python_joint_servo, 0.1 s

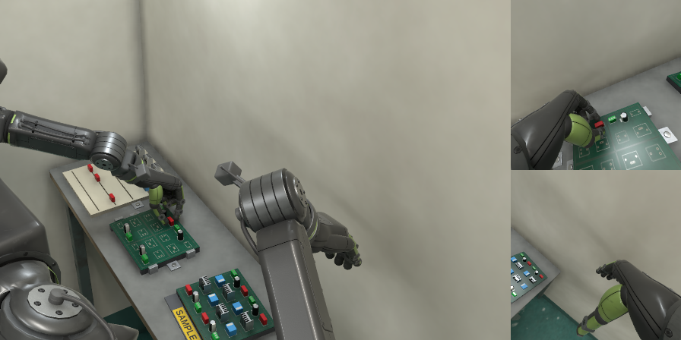R joints 65 67 -38 131 -111 97 -127, 411 -269 309, 0 0 -100, 100 0 0, 96, tips 15 -12 123, 21 106 124, 4 106 125, -13 107 122, -28 104 102. L joints 51 56 -74 100 46 -42 57, 511 213 34, -3 -26 -97, -100 6 1, 5, tips 15 -32 124, 16 -61 125, 7 -44 74, -10 -40 64, -21 -39 59. Torso joints 452. Base. Camera -88 -646 940, 57 57 -59, 73 -68 6
right.servo_j([1.132, 1.162, -0.669, 2.293, -1.935, 1.700, -2.217])
right.gripper.move(0.096)
right.move_thumb(0.015, -0.012, 0.123)
right.move_index(0.021, 0.106, 0.124)
right.move_middle(0.004, 0.106, 0.125)
right.move_ring(-0.013, 0.107, 0.122)
right.move_little(-0.028, 0.104, 0.102)
left.servo_j([0.894, 0.972, -1.294, 1.754, 0.800, -0.739, 0.989])
left.gripper.move(0.005)
left.move_thumb(0.015, -0.032, 0.124)
left.move_index(0.016, -0.061, 0.125)
left.move_middle(0.007, -0.044, 0.074)
left.move_ring(-0.010, -0.040, 0.064)
left.move_little(-0.021, -0.039, 0.059)
torso.move(0.452)
base.move(0.000, 0.000, 0.000)

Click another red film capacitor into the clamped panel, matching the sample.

left.servo_j([0.910, 0.987, -1.287, 1.774, 0.818, -0.760, 0.982])
left.move_ring(-0.010, -0.039, 0.065)
left.move_little(-0.021, -0.039, 0.060)
